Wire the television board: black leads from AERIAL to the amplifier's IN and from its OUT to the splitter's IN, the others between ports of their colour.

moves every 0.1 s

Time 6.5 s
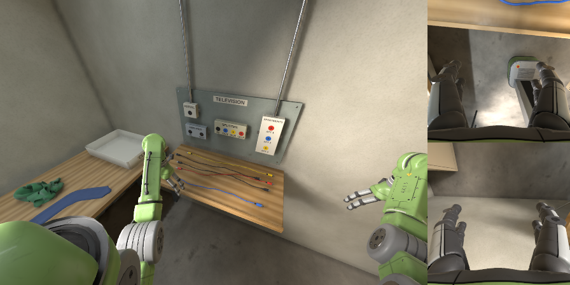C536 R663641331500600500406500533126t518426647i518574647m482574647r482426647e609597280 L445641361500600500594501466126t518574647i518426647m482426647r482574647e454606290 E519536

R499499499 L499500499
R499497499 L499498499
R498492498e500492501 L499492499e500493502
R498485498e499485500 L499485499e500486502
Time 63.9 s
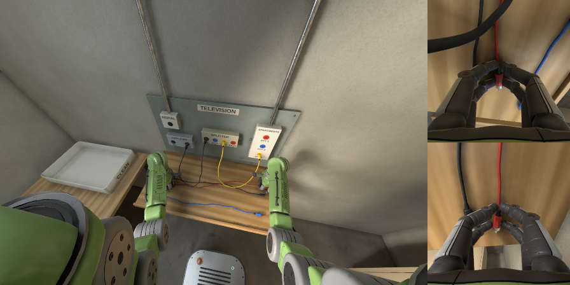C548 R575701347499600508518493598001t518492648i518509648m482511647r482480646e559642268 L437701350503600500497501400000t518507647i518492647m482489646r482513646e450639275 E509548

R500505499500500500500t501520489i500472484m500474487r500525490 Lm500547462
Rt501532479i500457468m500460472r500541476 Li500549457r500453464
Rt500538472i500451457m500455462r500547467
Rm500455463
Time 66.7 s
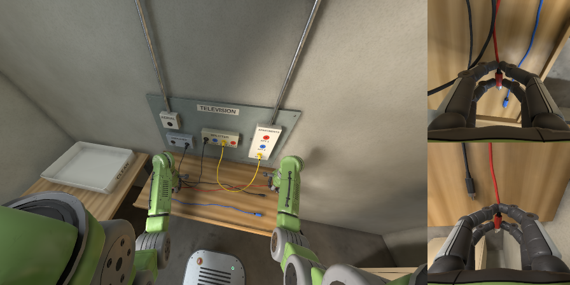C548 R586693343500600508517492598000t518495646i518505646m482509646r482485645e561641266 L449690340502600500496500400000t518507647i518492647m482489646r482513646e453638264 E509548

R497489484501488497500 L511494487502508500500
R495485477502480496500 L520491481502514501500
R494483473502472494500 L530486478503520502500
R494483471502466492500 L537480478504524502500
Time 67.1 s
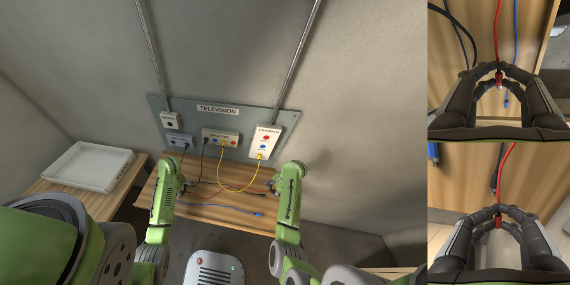C548 R584687334504599511484489598000t518495646i518505646m482509646r482485645e558643257 L458686333501600503473503404000t518507647i518492647m482489646r482513646e454638256 E509548

R495482473503464491500 L541475481504525502500
R495481478505464490500 L544472485504525502500
R497479485507463490500 L545472489505525503500
R499473496509463493500e497504485 L546472493505525503500
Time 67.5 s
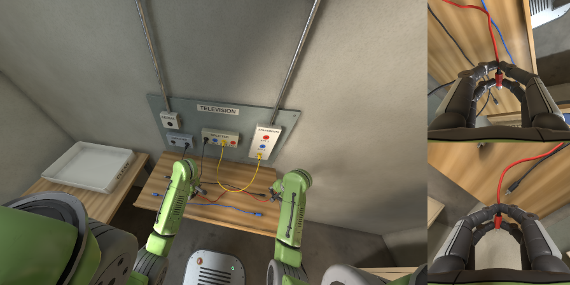C548 R583679327509597523435488575000t518495646i518505646m482509646r482485645e554646245 L476675328498599511441508420000t518507647i518492647m482489646r482513646e453636252 E509548

R502467505511463499500e503502499 L547473496505525502500e503489509
R504463514515463507500e512498512 L547472498504525502500
R506461520517464514500e521495524 L547472498504526502500
R508462522517470520500 L547471498504526502500
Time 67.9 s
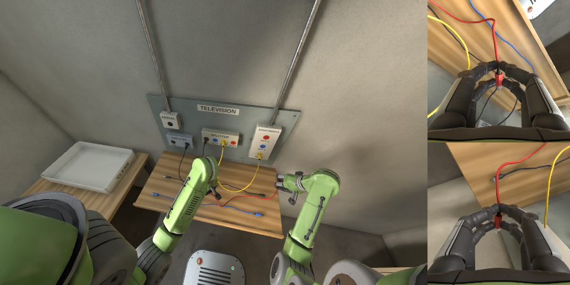C548 R584663333481589542411467530000t518495646i518505646m482509646r482485645e558645249 L496663327500598517416509447000t518507647i518492647m482489646r482513646e456631256 E509548

R507463522516477524500 L545469496503525502500
R504461521512485526500 L542466496502525501500
R500459520507490527500 L538465498500526500500
R491457520502491527500 L530469509498526500500
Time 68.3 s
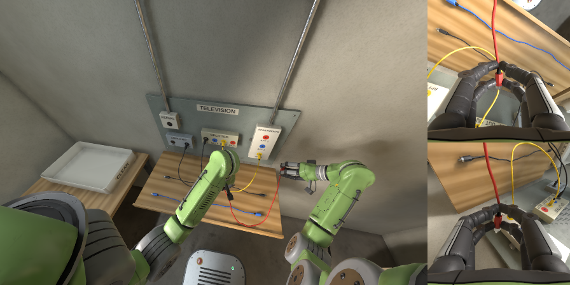C548 R584647342442568546426433506000t518495646i518505646m482509646r482485645e572639261 L513649326504598519402508481000t518507647i518492647m482489646r482513646e462623263 E509548

R481456521500490527500 L522473523496525499500
R469458523499488526500 L515480541494525498500
R463462524499486524500 L511486554493523497500
R463470523498486519500 L510492562493518497500
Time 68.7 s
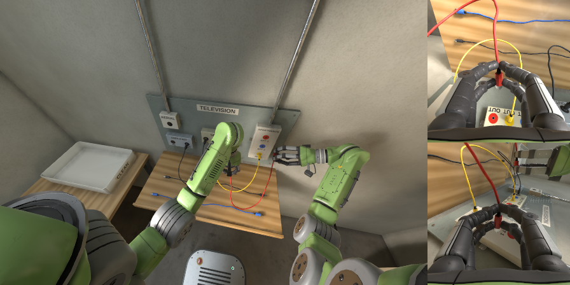C548 R571630352416543532453412496000t518495646i518505646m482509646r482485645e579630273 L520642344510599507401509514000t518507647i518492647m482489646r482513646e472613279 E509548

R469477520498487513500 L510495563493512497500
R479486515497490507500 L508496554494507497500
R488491509497492502500 L505497541495503498500
R495494503498494499500 L503498523497500499500
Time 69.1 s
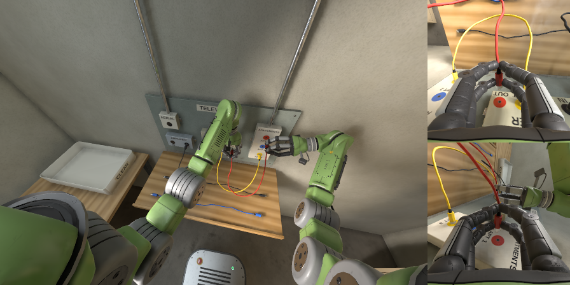C548 R564625357409537517462408494000t518495646i518505646m482509646r482485645e580622282 L524641363513599495403513522000t518507647i518492647m482489646r482513646e480603299 E509548

R498496499499496499500e502486508 L500498510e503498511
R499497497 L499499502
L498499500500500499500
hold
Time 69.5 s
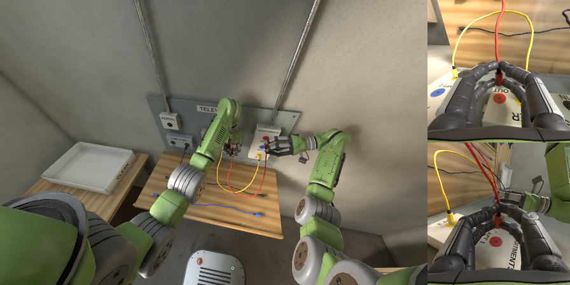C548 R564625357408537515462408494000t518495646i518505646m482509646r482485645e581620284 L525642366514599495403514522000t518507647i518492647m482489646r482513646e481603304 E509548

hold
L499500500501500500500
hold
hold
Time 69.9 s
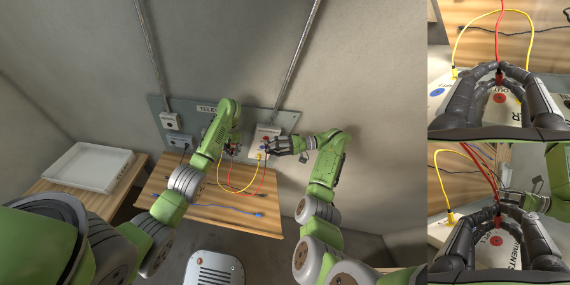C548 R564625357408537515462408494000t518495646i518505646m482509646r482485645e581620284 L525642365514599496403514522000t518507647i518492647m482489646r482513646e481603303 E509548

R498498497
Re500501501 L498499498e500495501
hold
hold
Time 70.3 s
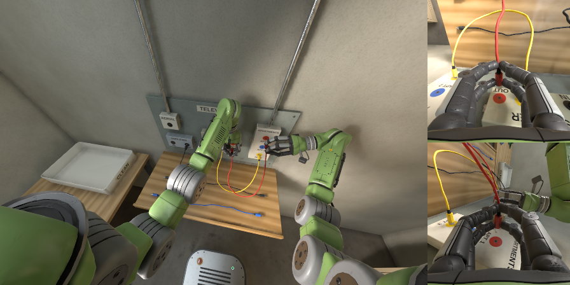C548 R564625357408537515462408494000t518495646i518505646m482509646r482485645e581621284 L525642366514599496403514522000t518507647i518492647m482489646r482513646e480602303 E509548

hold
hold
hold
R498499499 L499499499
R498499500 L499499501
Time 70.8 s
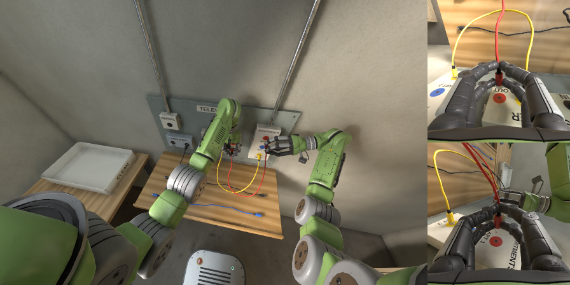C548 R564625357408537515462408494000t518495646i518505646m482509646r482485645e581621284 L525642366514599496403514522000t518507647i518492647m482489646r482513646e480602303 E509548

R499498504 L499499504
R500498507 L499500507500499501500
R501499509 L500500509
R501500510 L500499510
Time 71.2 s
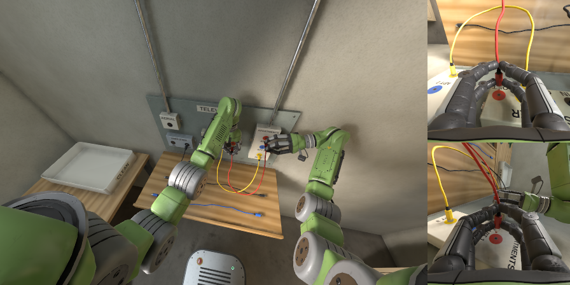C548 R564625360408537515462408494000t518495646i518505646m482509646r482485645e582619287 L525642369513599496403513521000t518507647i518492647m482489646r482513646e482601305 E509548

R501498509501500499500 L500499509
R500498508 L500499508
R500499506 L500499506
R499499505 L499500505
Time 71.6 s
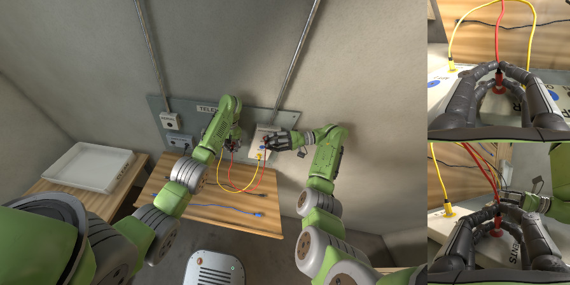C548 R565625364409538515461408493000t518495646i518505646m482509646r482485645e583617290 L526642372513599496403513521000t518507647i518492647m482489646r482513646e483599309 E509548

R499500505 L499500505
R499500505 L499500505
hold
R499500504 L499500504
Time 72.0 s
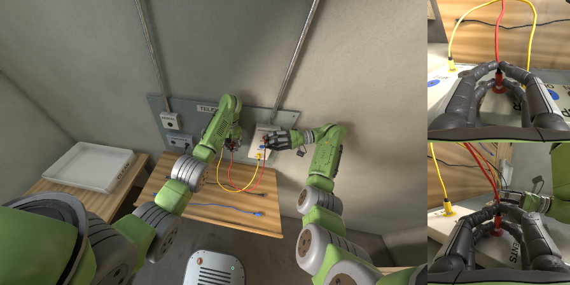C548 R565625366409538515461408493000t518495646i518505646m482509646r482485645e583616292 L526642374513599496403513521000t518507647i518492647m482489646r482513646e483599311 E509548

hold
hold
L499500504
hold
